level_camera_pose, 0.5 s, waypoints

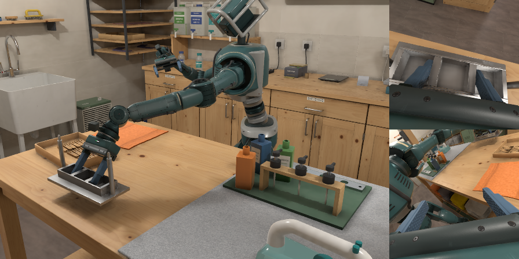R -133 334 1830, 22 32 -92, -96 22 -15, 110. L -331 488 969, -42 71 -56, -80 1 61, 82. Base. Camera 565, 0 33 94, 100 1 0
R467584708522532408404522485110 L417622492458571444420501561082 B500500500

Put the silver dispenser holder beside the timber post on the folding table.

L420620494457571444420500561073 B499500500
